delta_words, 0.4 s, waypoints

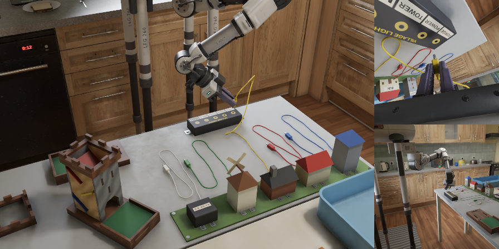R 143 749 1252, 73 68 0, 12 -12 99, 12. Base. Camera 843, -1 56 83, 100 2 0

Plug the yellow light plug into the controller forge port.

R left 2 down 10 away 17 tipnear 7 ccw 8 tipright 11 close 12 B500500500
